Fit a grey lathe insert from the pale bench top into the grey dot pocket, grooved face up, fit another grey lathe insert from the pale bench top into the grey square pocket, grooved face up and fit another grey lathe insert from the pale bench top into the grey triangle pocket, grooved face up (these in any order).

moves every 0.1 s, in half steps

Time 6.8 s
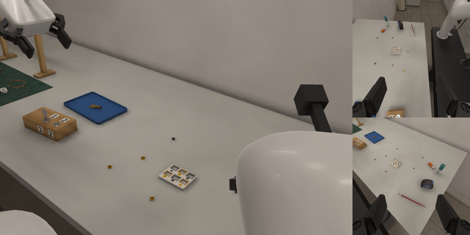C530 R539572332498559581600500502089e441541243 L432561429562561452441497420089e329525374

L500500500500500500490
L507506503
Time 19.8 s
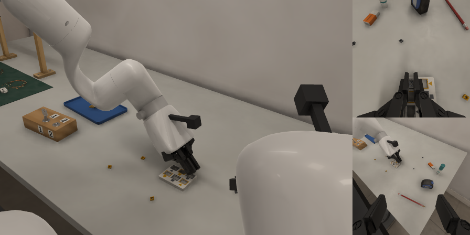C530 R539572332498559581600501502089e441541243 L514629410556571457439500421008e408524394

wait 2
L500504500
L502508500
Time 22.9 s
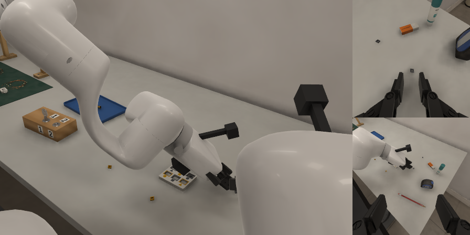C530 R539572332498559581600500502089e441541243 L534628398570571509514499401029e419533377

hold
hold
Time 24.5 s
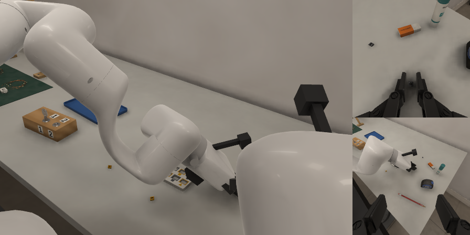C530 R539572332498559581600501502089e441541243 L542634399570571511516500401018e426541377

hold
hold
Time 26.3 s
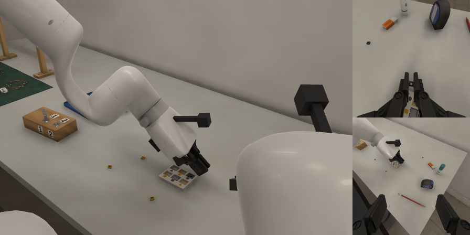C530 R539572332498559581600501502089e441541243 L518624405566571474463500407008e405522390

L426514519500542502500
L438518515498538500500
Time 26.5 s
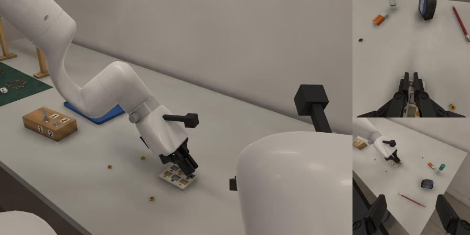C530 R539572332498559581600501502089e441541243 L511626406561571466450501413008e402520392

L450520517498530500500
L469518511498520500500
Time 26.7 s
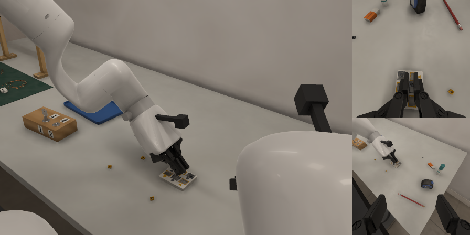C530 R539572332498559581600501502089e441541243 L506628408558571460443500418008e401520394

L482512503498514500500
L493508505
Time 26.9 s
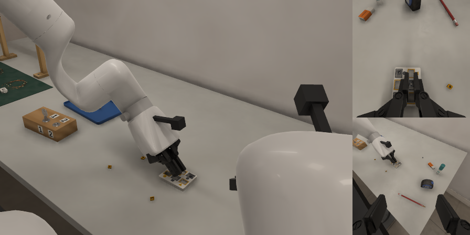C530 R539572332498559581600501502089e441541243 L505629408557570457440500420008e401520395

hold
hold
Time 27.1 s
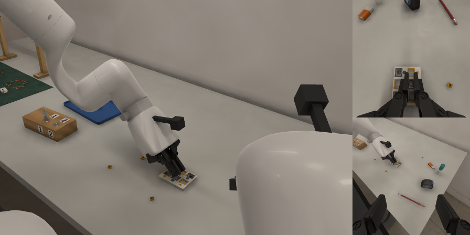C530 R539572332498559581600501502089e441541243 L505629408556570457440500420008e401520395

L500500500
hold
L500502500
L500508500
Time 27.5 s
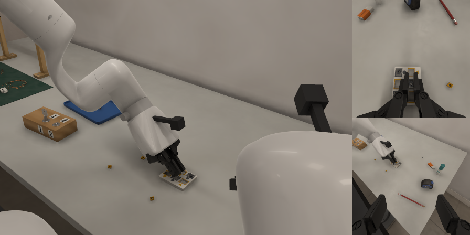C530 R539572332498559581600501502089e441541243 L505629408556570457440500420008e401520395

L500510500
L500510500
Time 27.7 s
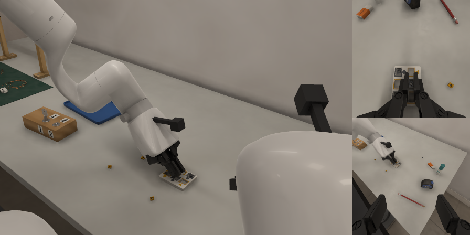C530 R539572332498559581600501502089e441541243 L505630408556570457440500420008e402521395

hold
L500504500
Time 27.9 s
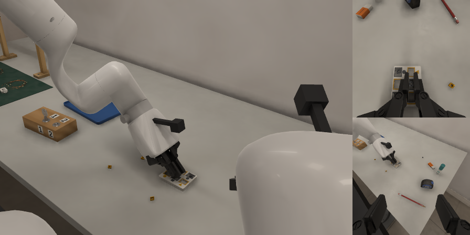C530 R539572332498559581600501502089e441541243 L505631408556570457440500420008e402521395

hold
hold
L500500500500500500507
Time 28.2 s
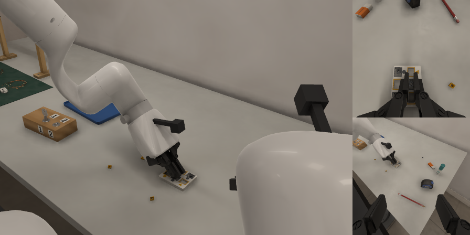C530 R539572332498559581600501502089e441541243 L505631408556570457440500420008e402521395

hold
hold
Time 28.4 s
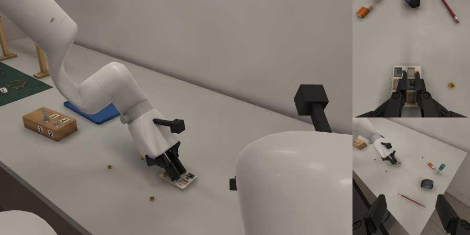C530 R539572332498559581600501502089e441541243 L505631408556570457440500420015e402521395

hold
hold
hold
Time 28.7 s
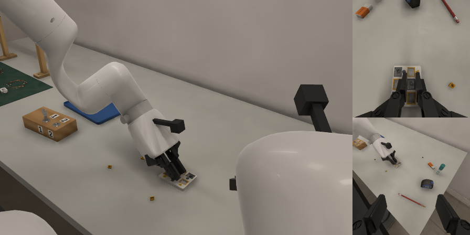C530 R539572332498559581600501502089e441541243 L505631408556570457440500420015e402521395

L505488503500500500514
L513474506
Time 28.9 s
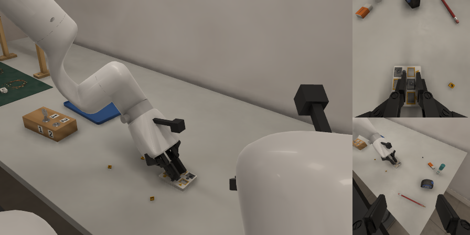C530 R539572332498559581600501502089e441541243 L505630408556570457440500420023e402521395

L535462517500496498500
L556466524499494496500
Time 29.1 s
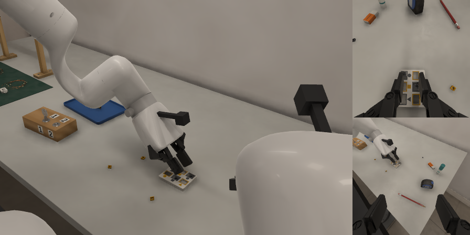C530 R539572332498559581600501502089e441541243 L509626410558570458441500419029e402521395

L582476537497494496500
L599484544497494496500
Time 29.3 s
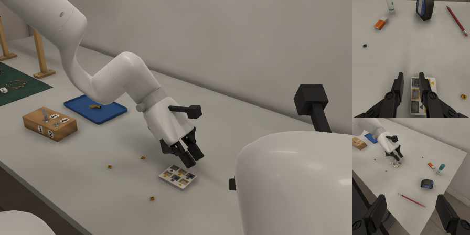C530 R539572332498559581600500502089e441541243 L518624414559569458442500418029e405523396

L608494547497492496500
L610502549497492494500
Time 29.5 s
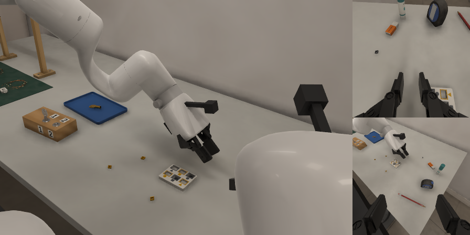C530 R538572332498559581600500502089e441541243 L528623419561568459444500417029e412527398

L610510549497492494500
L606516549497492494500e572574520
